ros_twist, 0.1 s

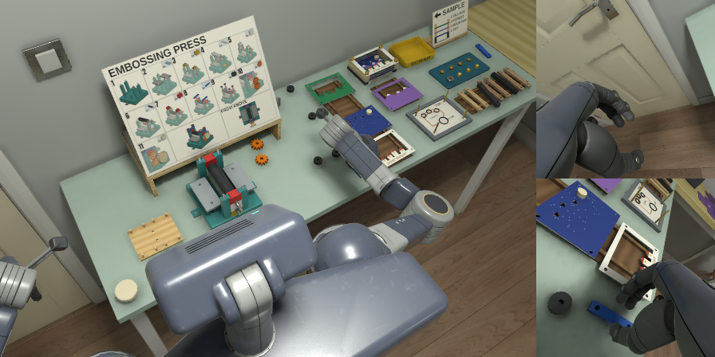R 445 -575 34, 0 1 -100, -1 -100 -1, 25, tips 15 27 125, 23 67 126, 7 67 125, -10 40 66, -21 39 60. L 432 309 201, 0 0 -100, -94 -35 0, 37, tips 15 -20 124, 24 -72 125, 6 -73 125, -10 -40 66, -21 -39 59. Base. Camera -157 84 1124, 51 -30 -81, -51 -86 0

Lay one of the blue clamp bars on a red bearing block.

right_twist: {linear: {x: -0.002, y: -0.003, z: -0.063}, angular: {x: -0.11, y: -0.02, z: -0.09}}
right_gripper: {position: 0.025}
right_thumb: {thumb_x: 0.000, thumb_y: 0.000, thumb_z: 0.000}
right_index: {index_x: 0.000, index_y: 0.000, index_z: 0.000}
right_middle: {middle_x: 0.000, middle_y: 0.000, middle_z: 0.000}
right_ring: {ring_x: 0.000, ring_y: 0.000, ring_z: 0.000}
right_little: {little_x: 0.000, little_y: 0.000, little_z: 0.000}
left_twist: {linear: {x: 0.000, y: 0.000, z: 0.000}, angular: {x: 0.00, y: 0.00, z: 0.00}}
left_gripper: {position: 0.037}
left_thumb: {thumb_x: 0.000, thumb_y: 0.000, thumb_z: 0.000}
left_index: {index_x: 0.000, index_y: 0.000, index_z: 0.000}
left_middle: {middle_x: 0.000, middle_y: 0.000, middle_z: 0.000}
left_ring: {ring_x: 0.000, ring_y: 0.000, ring_z: 0.000}
left_little: {little_x: 0.000, little_y: 0.000, little_z: 0.000}
cmd_vel: {linear: {x: 0.000, y: 0.000}, angular: {z: 0.00}}
